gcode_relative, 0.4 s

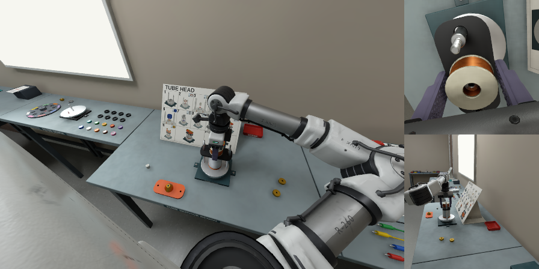R 579 156 131, 0 0 -100, 97 24 0, 58. Base. Camera 243 39 543, 65 35 -68, 47 -88 0

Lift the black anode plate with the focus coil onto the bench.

G91 G1 X0.3 Y-0.2 Z34.7 A0.0 B0.0 C0.0 S47.7
